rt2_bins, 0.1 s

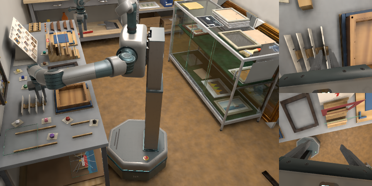R 482 -361 255, 0 0 -100, 0 -100 0, 128. L 654 251 28, 0 0 -100, -94 -35 0, 26. Base. Camera -65 1553 1190, 3 -78 -63, -100 -5 2

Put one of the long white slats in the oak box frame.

0 128 128 128 128 128 128 0 128 128 128 128 128 128 255 128 128 128
